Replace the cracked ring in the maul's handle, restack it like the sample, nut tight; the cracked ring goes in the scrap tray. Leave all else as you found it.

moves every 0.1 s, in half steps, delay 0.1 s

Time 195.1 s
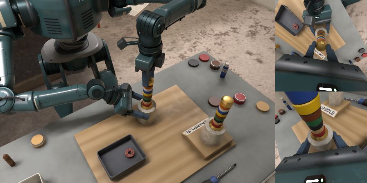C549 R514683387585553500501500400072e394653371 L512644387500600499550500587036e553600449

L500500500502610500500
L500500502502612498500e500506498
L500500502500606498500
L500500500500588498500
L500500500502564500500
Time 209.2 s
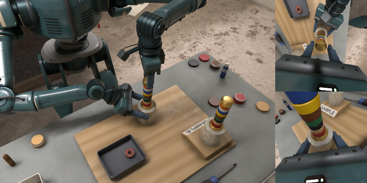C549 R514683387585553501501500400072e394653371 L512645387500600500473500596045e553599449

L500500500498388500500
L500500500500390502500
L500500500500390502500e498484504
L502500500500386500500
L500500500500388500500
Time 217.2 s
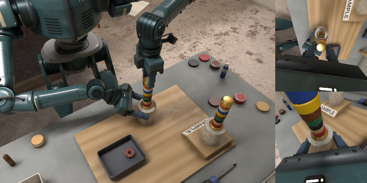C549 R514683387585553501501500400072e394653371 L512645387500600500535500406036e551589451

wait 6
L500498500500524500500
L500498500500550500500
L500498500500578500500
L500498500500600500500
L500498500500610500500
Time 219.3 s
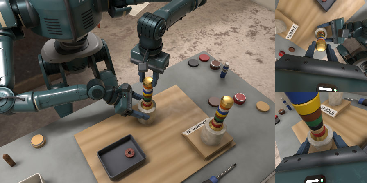C549 R514683386585553501501500400072e394653371 L512646387499600500418499557036e553598450

L500498500500608498500
L502498500500590498500
L502498500498568498500
L500498500498558498500
L500498500500556500500
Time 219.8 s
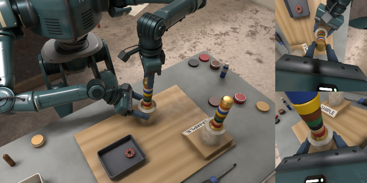C549 R514683386585553501501500400072e394653371 L512646387500600500482500598036e553600449

L500498500500554500500
L500498500500554500500
L500498500500556500500e500498500
L500498500500556500500
L500498500500556500500
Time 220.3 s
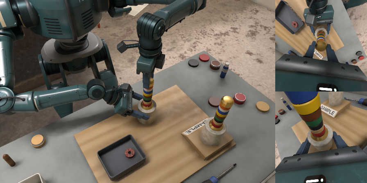C549 R514683386585553501501500400072e394653371 L512646387500600500538500593036e553601449

L500498500500556500500
L500498500500556500500
L500498500500556500500
L500498500500556500500
L500498500500556500500
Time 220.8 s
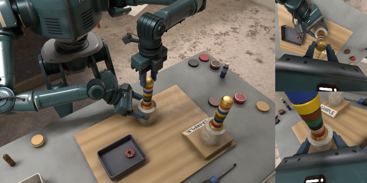C549 R514683387585553500500500400072e394653371 L512646387500600500579500562036e553602449

L500498500500558500500
L500498500500558500500e498498498
L500498500500544500500
L500498500500528500500
L500498500500522498500
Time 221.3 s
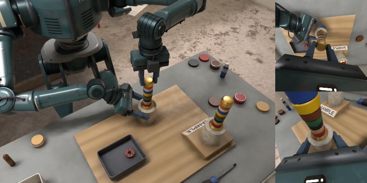C549 R514683386585553499499500400072e394654372 L512645387500600500597501523036e554603449

R500500500500498500500 L500500500500492500500
R500500500500498500500 L500500500500486500500
hold
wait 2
L500500500500502500500
L500500500500508500500
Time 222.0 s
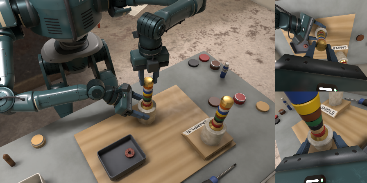C549 R514683387585553501501500400072e394653371 L512645387500600500597500522036e554603449

L500500500500512500500
L500500500500516500500
hold
hold
hold
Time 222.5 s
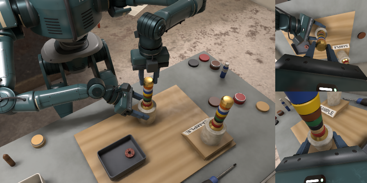C549 R514683386585553498498500400072e394655372 L512645387500600500599500516036e554603449

hold
hold
L500502500
hold
hold
R500500500500496500529 L500502500500506500524
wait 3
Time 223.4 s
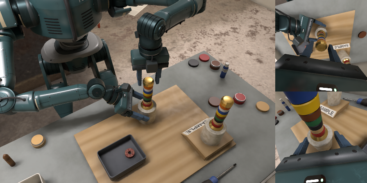C549 R514683386585553498498500400085e394654372 L512646387500600500599500514049e554603449

hold
hold
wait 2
R488498500 L500490500
R471494502 L500478502
R447484501 L498460504
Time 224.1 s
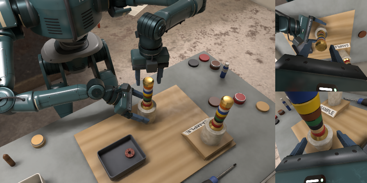C549 R513683386585553499499500400101e393654371 L512645387500600500599501513060e554603449

R431470501 L497448510
R429446501500498500500 L490450529500506500500
R439424502500496500500 L486460551500512500500
R453414502 L481470572500518500500e515484540
R468420500500496502500 L477478582502520500500
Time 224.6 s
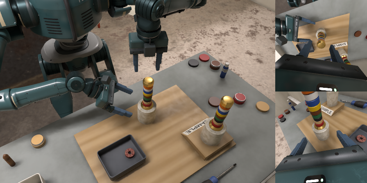C549 R496671387585553500501500400101e378648367 L510633393500600499600500509060e554599451

R480440499 L478482580502518500500
R488464498502498500500 L482486566502514500500
R496484499 L488490545500510500500
L492494529500506500500
R500500500 L496498514
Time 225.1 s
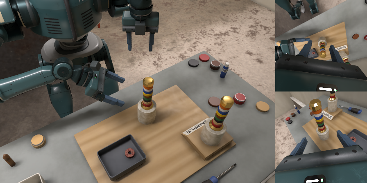C549 R491658387585553502503500400101e373638364 L506629411500600499600500495060e557597461

hold
L500500500
hold
hold
hold
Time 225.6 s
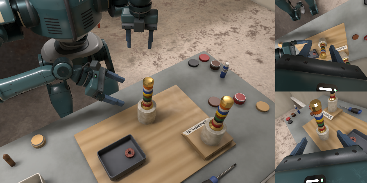C549 R491657387585553503503500400101e373638364 L505628413500600499600500493060e558597462

hold
hold
hold
hold
hold
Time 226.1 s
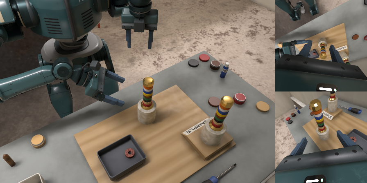C549 R491657387585553502503500400101e373638364 L505628413500600499600500493060e558597462

done
